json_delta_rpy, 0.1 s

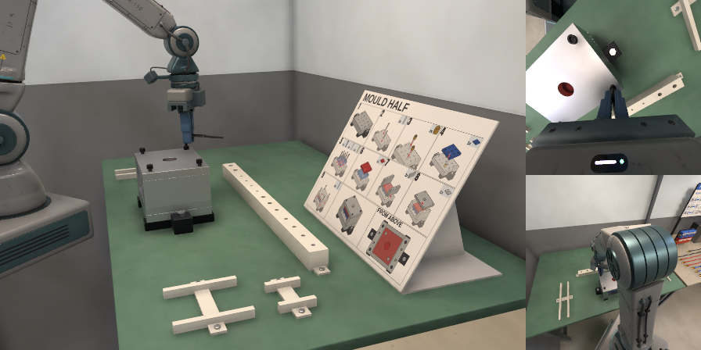R 387 -239 1007, 0 -1 -100, 95 31 0, 6. Base. Camera -532 -1006 1263, 82 50 -29, 51 -86 -3

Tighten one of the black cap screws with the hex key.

{"arm": {"rotation": {"roll": 0.1, "pitch": 0.1, "yaw": -4.9}, "grip": 0.00}, "base": {"forward": 0.0, "left": 0.0, "turn_left": 0.1}}
